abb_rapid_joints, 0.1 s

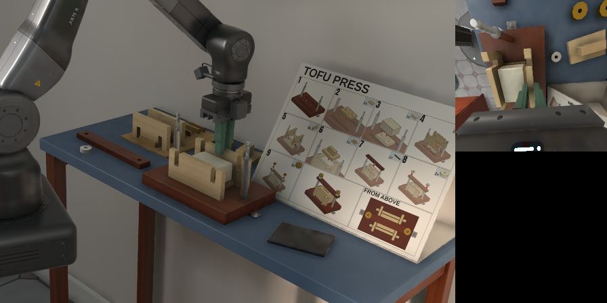R joints -8 37 93 0 51 -103, 525 -2 98, -2 -1 -100, 94 35 -2, 11. Torso joints 499. Camera -157 -1283 698, 44 81 -39, 89 -45 7
MoveAbsJ [-7.9,37.1,93.0,-0.3,50.8,-102.6], vmax, fine, tool0;
g_MoveTo 11.1;
Set_torso [498.9];

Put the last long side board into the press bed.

MoveAbsJ [-7.9,37.7,93.3,-0.3,49.9,-102.5], vmax, fine, tool0;
g_MoveTo 0.0;
